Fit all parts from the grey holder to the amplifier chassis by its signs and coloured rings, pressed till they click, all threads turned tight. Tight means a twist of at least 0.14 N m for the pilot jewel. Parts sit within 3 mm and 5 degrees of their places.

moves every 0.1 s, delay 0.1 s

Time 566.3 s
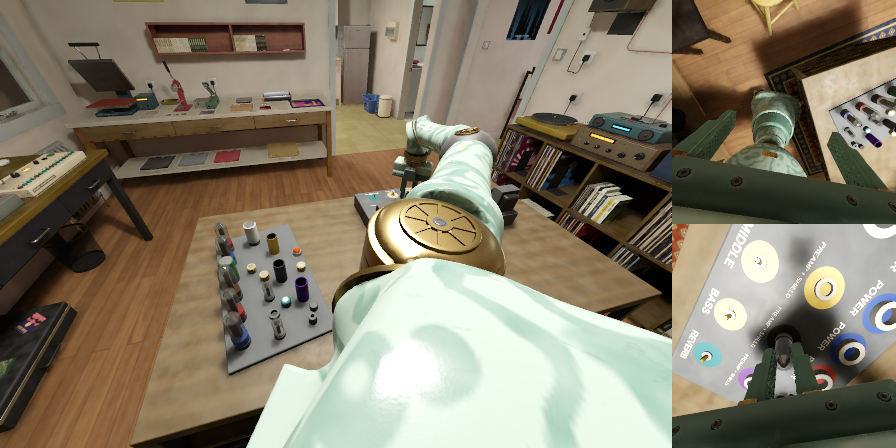C539 R561615425500600500588500453020e559548355 L413546255499600500531500595110e421495186 E428539

hold
R499500502500500500513
hold
R500501503
hold
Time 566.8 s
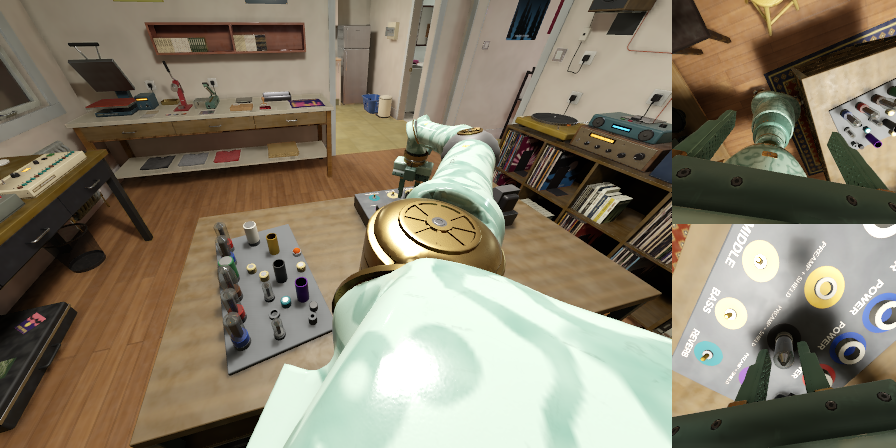C539 R561615425500600501588501453033e559548356 L413546255499600501531500595110e421495186 E428539

R500497503
R499487502
R498475500
R494464497499500500500
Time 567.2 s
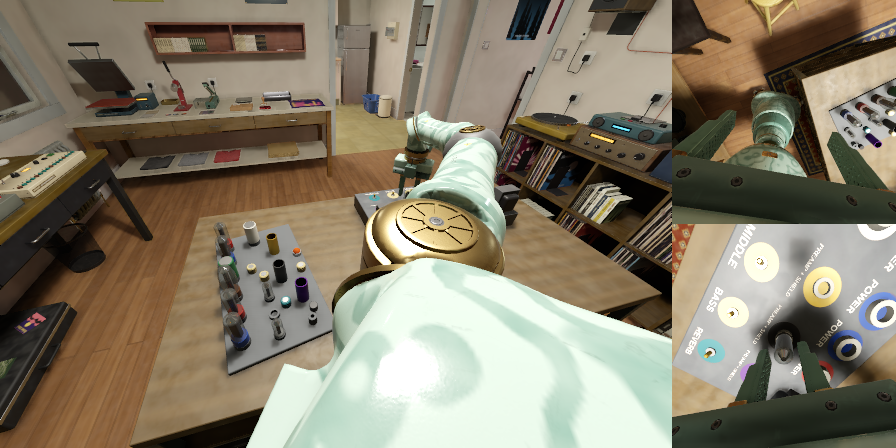C539 R561610424500600501588501453033e561544354 L413547255499600500531500595110e421495186 E428539

R486466491e520482486
R475479483499501500500e525488480
R467492475500502500500e527495479
R462499470500503500500
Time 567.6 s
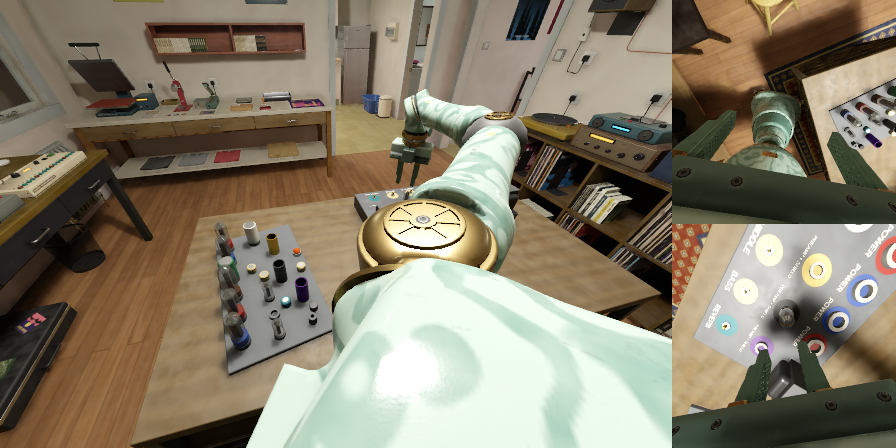C539 R552597418500600500588500452033e568540349 L413547255499600500531500595110e421495186 E428539

R459502468499503500500
R458503467499503501500
R457504467499504501500e510506491
R458504467499504501500
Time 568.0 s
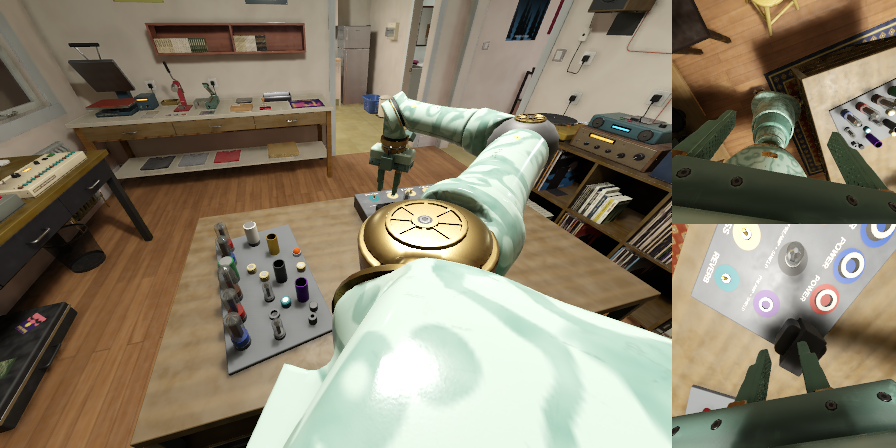C539 R535597404500600501586500448033e573541345 L413547255499600500531500595110e421495186 E428539

R458503467499503501500
R458503467499503500500
R457504467499504500503
R457504466499504501500e492508507
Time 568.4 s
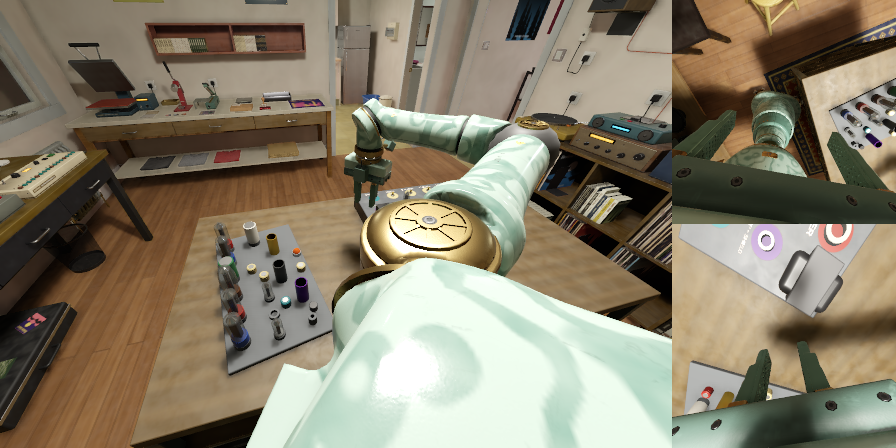C539 R517598389501600501583500444035e571542346 L413547255499600500531500595110e421495186 E428539

R458504467499504501500e490509509
R458504467499504501500e485506512
R458504467499503500500e481505515
R457504467499503500500
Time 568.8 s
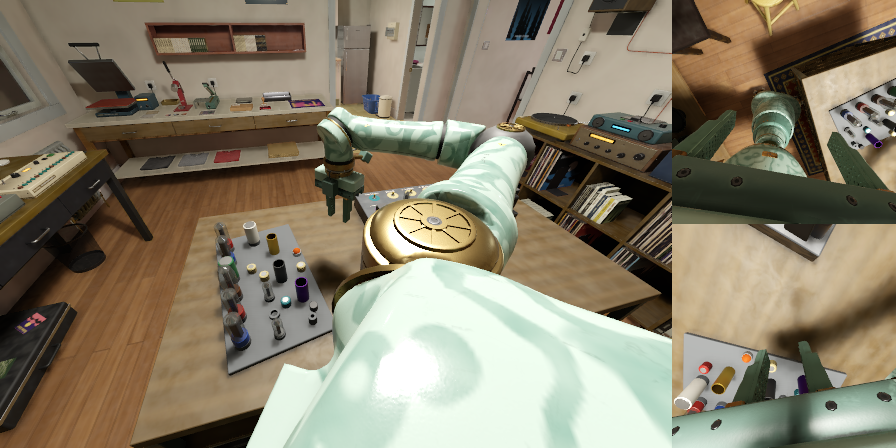C539 R498599374500600501579500439036e564545352 L413546255499600500531500595110e421495186 E428539

R458505467499504501500
R459507467499504501500
R458507467499503500500
R458509467499502500500
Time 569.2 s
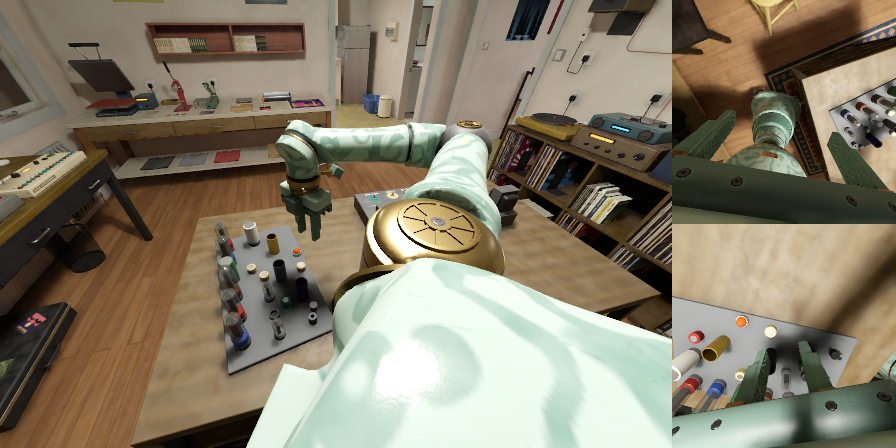C539 R480601359500600501576501434036e549545361 L413547255499600500531500595110e421495186 E428539

R460512469499502501500
R462514471499502501500
R470517476
R481520485500501500500
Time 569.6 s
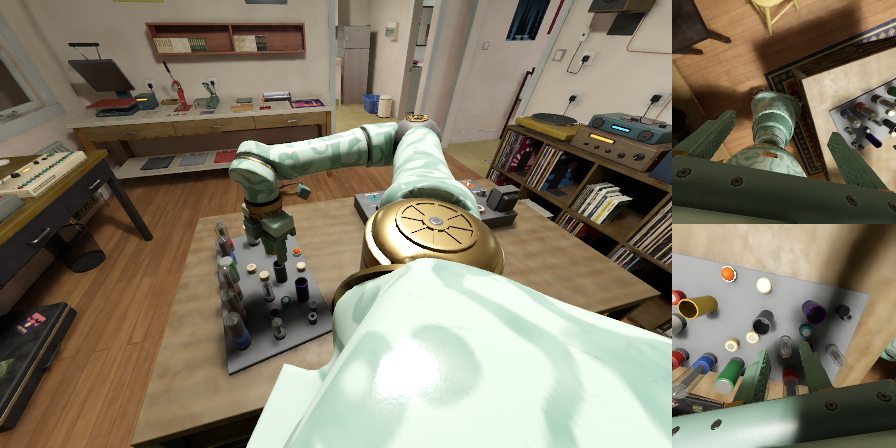C539 R465605347500600500574500432036e534545365 L413547255499600500531500595110e421495186 E428539

R489518494
R496511499
R499505501499500501500
hold
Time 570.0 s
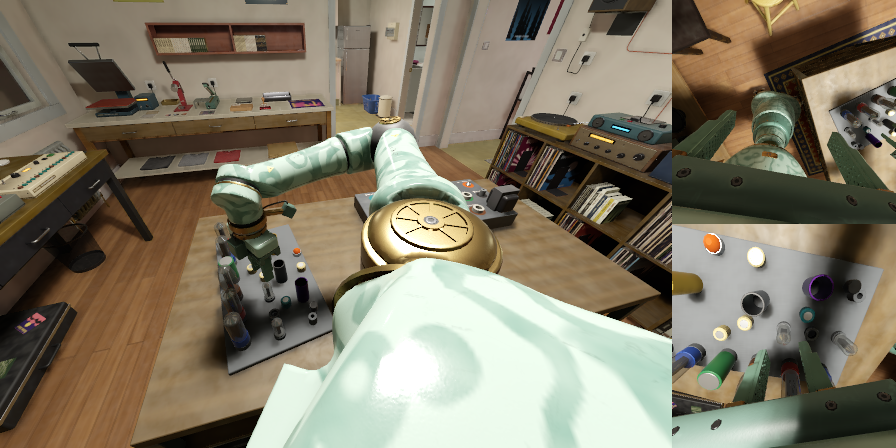C539 R460612342500600500573500432036e526546366 L413547255499600500531500595110e421495186 E428539

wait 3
R499501501
hold
hold
R498510501
R497519501
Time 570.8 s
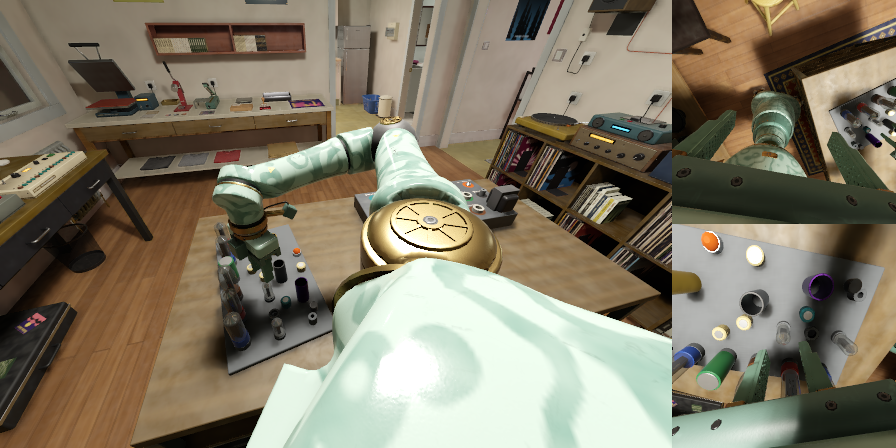C539 R459612342499600500573501432036e526547366 L413547255499600501531500595110e421495186 E428539

R498525502
R499527502
R499525501
R499521501e491501500
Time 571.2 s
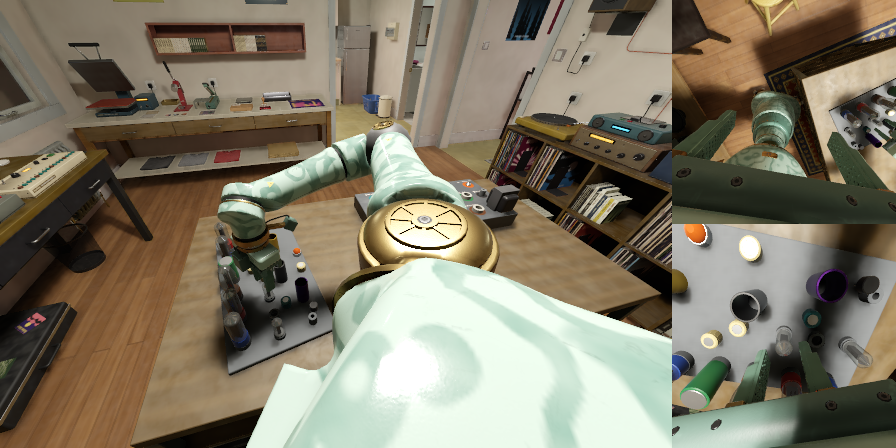C539 R459623342500600500573500431036e524549366 L413547255499600500531500595110e421495186 E428539

R499513501
R499505502
hold
hold
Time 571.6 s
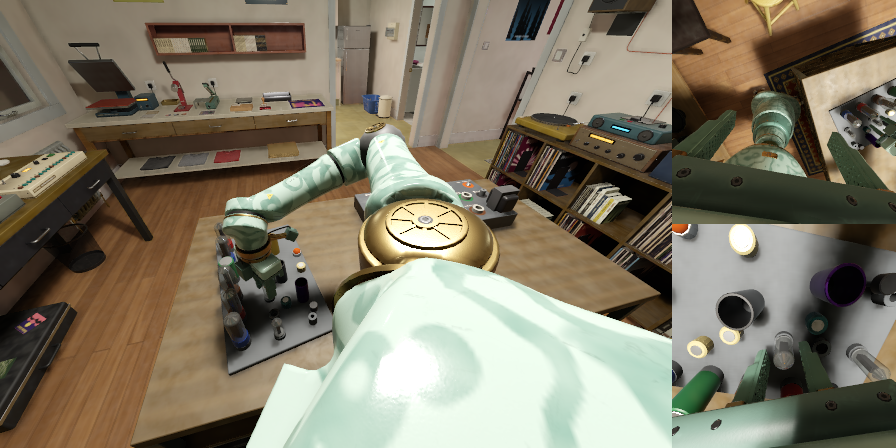C539 R459627342499600500573500432036e522549367 L413547255499600500531500595110e421495186 E428539

R499501501500500500464
hold
hold
hold
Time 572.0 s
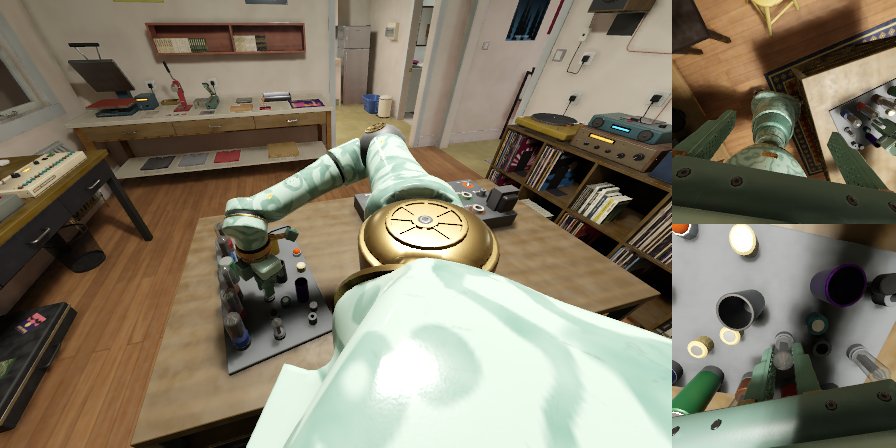C539 R459627342499600500573500432020e522549366 L413547255499600500531500595110e421495186 E428539

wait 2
R500491502
R501479503
R506468507
R512461513
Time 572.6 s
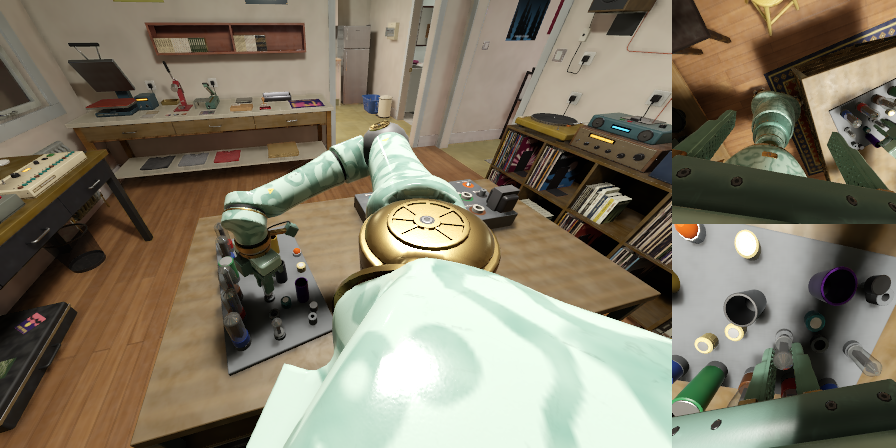C539 R459621342499600500573501432020e527547366 L413547255499600500531500595110e421495186 E428539

R519463521500499499500
R526469527
R530475532500499499500
R532479534
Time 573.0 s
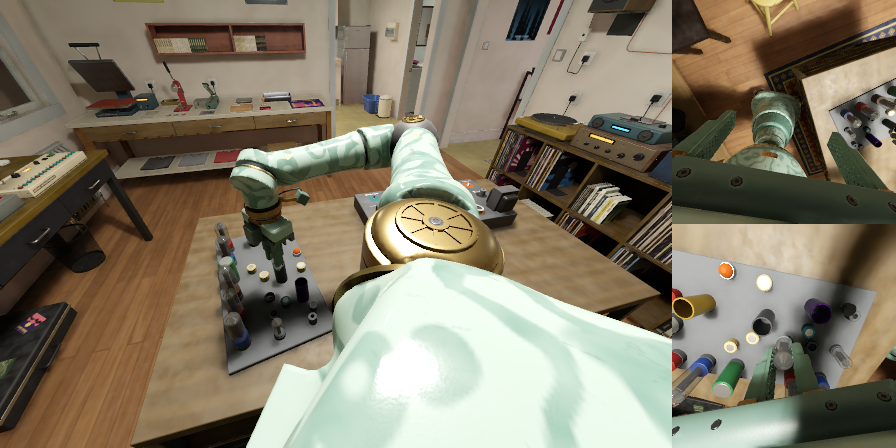C539 R467606350499600500574501432020e538545364 L413547255499600501531500595110e421495186 E428539

R534483536500499499500
R535486536500498499500e535502485
R536489537500498500500e530502484
R536491538e528500484
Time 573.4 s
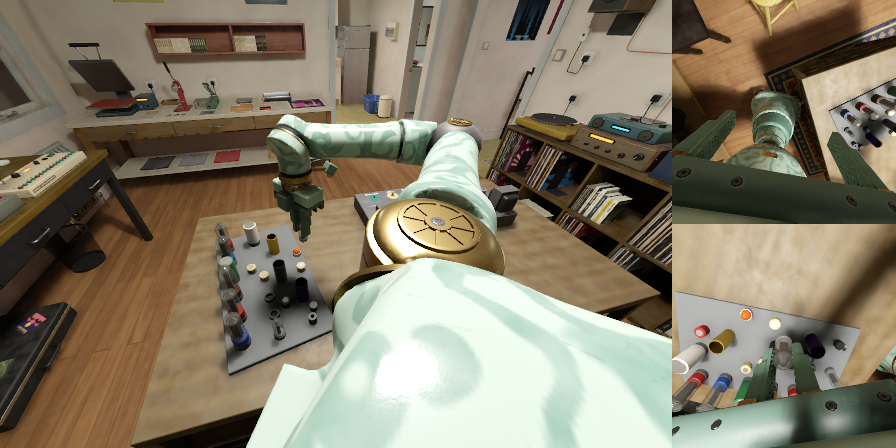C539 R485597366499600500575500434020e557545357 L413547255499600501531500595110e421495186 E428539

R536492538500499499500e525498485
R536493537500498499500
R536494538501498499500
R537496538501498499500
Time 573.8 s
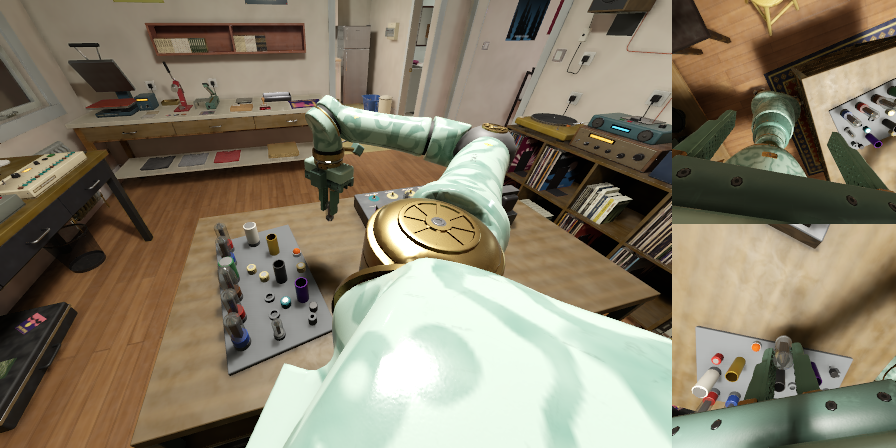C539 R499593380499600499577500436020e564545352 L413547255499600501531500595110e421495186 E428539

R537497538
R537498538500498500500e508495493
R536501539e506498495
R536504539501499499500e504497496
